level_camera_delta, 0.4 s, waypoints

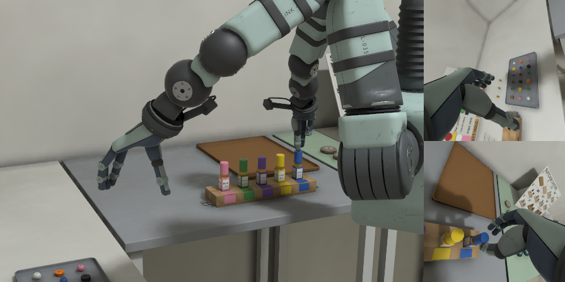R 222 522 1714, -1 100 -1, 20 1 98, 25, tips 12 20 104, 20 59 105, 5 58 105, -9 34 55. L -117 391 1058, 0 100 0, 92 0 -38, 81, tips 13 10 103, 18 -89 104, 3 -89 105, -11 -90 102. Base. Camera 1444, 0 29 96, 100 0 0

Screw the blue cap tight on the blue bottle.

R501501502501407500501t500500500i501500500m500499500r500500500 L501500501500500500500 B500500500
